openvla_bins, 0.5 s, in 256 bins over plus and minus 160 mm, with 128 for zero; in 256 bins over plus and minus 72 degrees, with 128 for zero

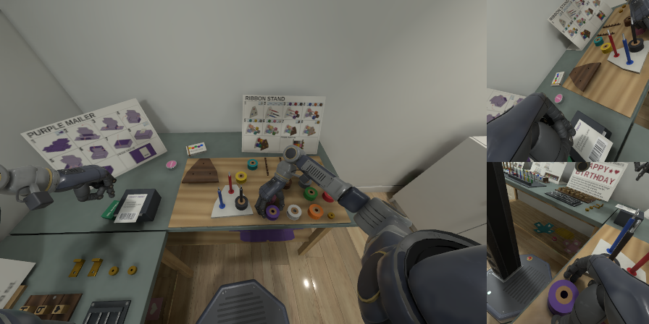R 114 194 645, 13 90 41, -95 24 -22, 62, tips 14 8 124, 24 85 125, 7 86 126, -10 40 66, -21 39 59. L -406 99 494, 0 68 74, -44 66 -61, 0, tips 21 -44 80, 18 -48 124, 6 -44 75, -10 -40 66, -23 -38 59. Base. Camera 641, 0 -68 -73

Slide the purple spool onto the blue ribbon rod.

128 127 128 128 129 129 128 128 134 128 128 121 128 128 120 128 128 128 128 128 128 128 128 128 128 128 128 128 0 128 128 128 128 128 128 128 128 128 128 128 128 128 128 128 128 128 128
